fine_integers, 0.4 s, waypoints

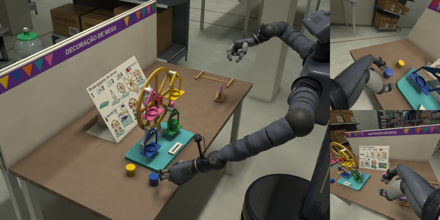R 444 -10 314, 9 68 -73, 99 -2 10, 20, tips 15 29 124, 24 64 126, 6 64 125, -10 40 66, -21 39 59. L 471 655 101, 69 -42 -59, -44 -89 11, 50, tips 15 -14 125, 23 -79 125, 6 -79 125, -10 -40 66, -22 -39 60. Base. Camera 3 1584 1049, 39 -75 -54, -89 -47 0
44415,-989,31375,-17967,-18296,-8133,1961,1538,2949,12430,2412,6388,12554,632,6433,12496,-978,3988,6602,-2131,3940,5937,47138,65550,10113,25051,-5106,12307,5000,1516,-1427,12459,2350,-7921,12535,610,-7933,12500,-1027,-4013,6609,-2180,-3873,5999,0,0,0

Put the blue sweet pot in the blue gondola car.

44372,-919,31380,-17975,-18305,-8127,1970,1539,2942,12473,2408,6451,12568,629,6418,12489,-978,3974,6606,-2119,3933,5905,48272,68882,5898,24164,-5810,14718,4996,1506,-1429,12462,2329,-7966,12532,607,-7857,12492,-1033,-4012,6541,-2154,-3869,6006,-8,2,-3
